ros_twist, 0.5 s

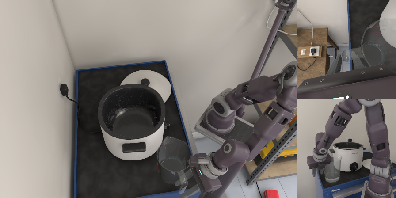R 83 350 71, 32 39 -87, 81 -58 4, 35. Camera 5 650 932, 36 -50 -79, -81 -59 0

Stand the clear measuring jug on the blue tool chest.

twist: {linear: {x: -0.016, y: -0.019, z: 0.042}, angular: {x: 0.00, y: 0.00, z: 0.00}}
gripper: {position: 0.035}
